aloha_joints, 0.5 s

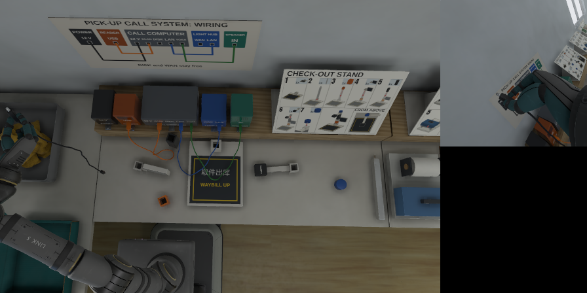R joints -41 13 19 52 -78 76 144, 479 272 635, 89 42 -18, 43 -91 0, 2, tips 13 28 104, 14 47 106, 5 38 53. Torso joints 520. Base. Camera 272 -198 1314, 22 0 -98, 2 -100 0
[-0.708, 0.223, 0.335, 0.903, -1.361, 1.320, 2.516, 0.02, 0.013, 0.028, 0.104, 0.014, 0.047, 0.106, 0.005, 0.038, 0.053, 0.520, 0.000, 0.000, 0.000]

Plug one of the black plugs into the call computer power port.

[-0.708, 0.223, 0.335, 0.903, -1.361, 1.320, 2.516, 0.00, 0.014, 0.035, 0.102, 0.015, 0.040, 0.103, 0.005, 0.038, 0.053, 0.520, 0.000, 0.000, 0.000]
